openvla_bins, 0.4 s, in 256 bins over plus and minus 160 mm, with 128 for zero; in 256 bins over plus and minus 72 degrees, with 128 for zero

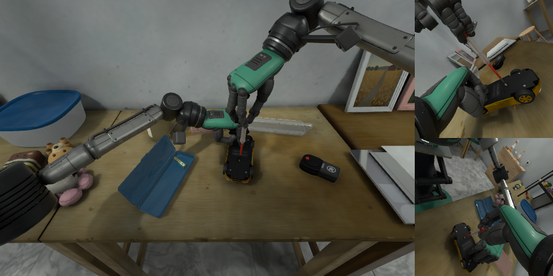R 86 -41 402, 0 75 66, -90 29 -33, 3, tips 15 39 124, 24 56 125, 6 56 125, -10 43 56, -22 42 51. L 94 16 533, 49 63 60, -87 38 32, 0, tips 21 -44 80, 17 -50 125, 6 -44 74, -10 -40 66, -22 -38 60. Base. Head 5 25. Camera 420, -2 -75 -66

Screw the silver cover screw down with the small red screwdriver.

125 129 129 128 129 127 0 128 128 128 128 128 128 128 128 128 128 128 128 128 128 128 128 128 128 128 128 128 0 128 128 128 128 128 128 128 128 128 128 128 128 128 128 128 128 128 128 128 128
